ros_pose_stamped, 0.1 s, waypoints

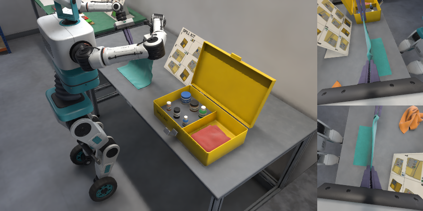R 475 -115 194, -1 24 -97, 100 1 -1, 3. L 472 134 169, -1 -62 -79, -100 0 0, 4. Base. Camera -256 -1285 994, 42 63 -65, 83 -56 -1
right_pose: {position: {x: 0.4748, y: -0.1145, z: 0.1944}, orientation: {x: -0.698, y: -0.705, z: -0.084, w: 0.090}}
right_gripper: {position: 0.0030}
left_pose: {position: {x: 0.4716, y: 0.1340, z: 0.1687}, orientation: {x: 0.667, y: -0.669, z: 0.229, w: 0.233}}
left_gripper: {position: 0.0041}
base: {forward: 0.0000, left: 0.0000, turn_left: 0.000}

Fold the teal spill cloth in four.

right_pose: {position: {x: 0.5029, y: -0.1149, z: 0.1673}, orientation: {x: -0.698, y: -0.705, z: -0.090, w: 0.089}}
right_gripper: {position: 0.0013}
left_pose: {position: {x: 0.5006, y: 0.1337, z: 0.1420}, orientation: {x: 0.674, y: -0.663, z: 0.234, w: 0.227}}
left_gripper: {position: 0.0000}
base: {forward: 0.0001, left: 0.0001, turn_left: 0.000}
